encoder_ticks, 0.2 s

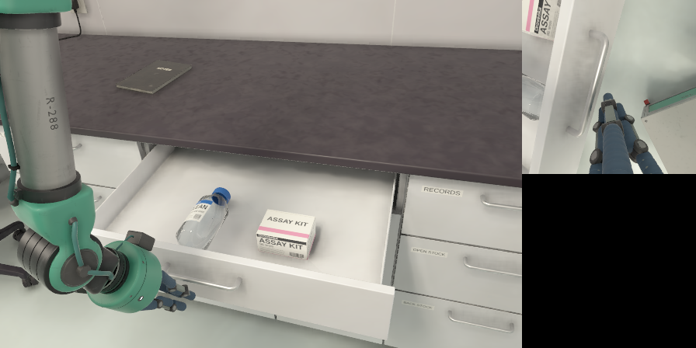R joints -26 13 66 114 0 -45 14, 407 184 707, 46 23 -86, 24 -96 -12, 14. Torso joints 146. Camera 353 -366 1358, 32 74 -59, 89 -45 -8
1751,2201,2804,3343,2050,1539,2206,14,146

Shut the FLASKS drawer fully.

1750,2203,2802,3339,2050,1543,2208,14,146
